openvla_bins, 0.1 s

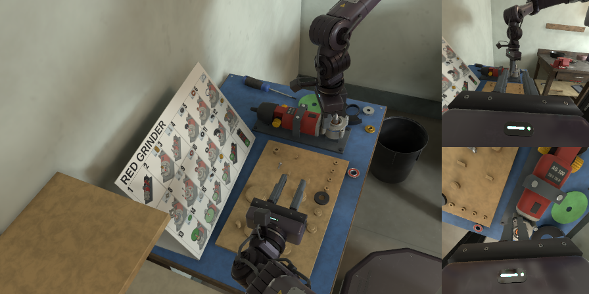R 293 -70 1098, 12 65 75, -7 -75 66, 9. L 150 77 823, 43 -71 55, 90 26 -36, 30. Base. Camera 898, -12 -65 -75

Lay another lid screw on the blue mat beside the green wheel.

128 128 128 125 114 112 21 128 128 128 128 128 128 69 128 128 128
